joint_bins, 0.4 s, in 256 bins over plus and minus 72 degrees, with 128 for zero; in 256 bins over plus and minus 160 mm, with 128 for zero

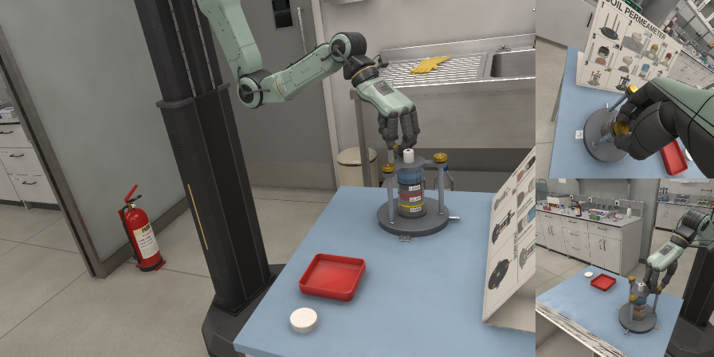R joints 1 9 104 -12 -79 18, 632 -30 167, 0 0 -100, 94 -35 0, 16, tips 18 38 148, 31 76 150, 6 71 147, -14 49 74. Torso joints 825. Base. Camera 1067 -914 562, -65 65 -40, 75 64 -19

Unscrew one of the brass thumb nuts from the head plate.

137 128 128 153 131 89 3 126 112 137 129 137 132 129 136 132 128 129 124 128 128 128 128
